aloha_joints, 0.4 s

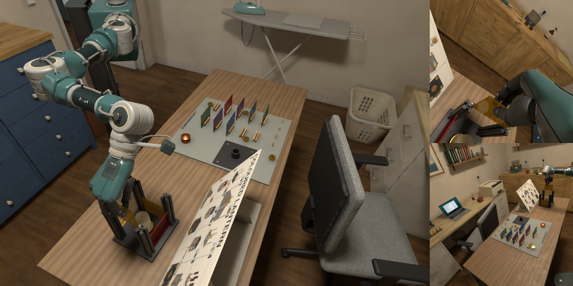R joints 82 116 -81 77 54 -89 83, 120 -801 233, -4 -2 -100, -53 -85 4, 0, tips 15 41 125, 23 55 125, 6 54 126, -10 35 65, -21 39 55. Torso joints 741. Base. Camera 286 -1146 769, 11 71 -70, 99 -13 2
[1.428, 2.020, -1.413, 1.346, 0.936, -1.549, 1.451, 0.00, 0.015, 0.041, 0.125, 0.023, 0.055, 0.125, 0.006, 0.054, 0.126, -0.010, 0.035, 0.065, -0.021, 0.039, 0.055, 0.741, 0.000, 0.000, 0.000]

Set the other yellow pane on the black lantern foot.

[1.431, 2.018, -1.449, 1.344, 0.944, -1.526, 1.470, 0.01, 0.017, 0.063, 0.115, 0.021, 0.045, 0.121, 0.005, 0.042, 0.120, -0.010, 0.035, 0.065, -0.021, 0.040, 0.056, 0.741, 0.000, 0.000, 0.000]
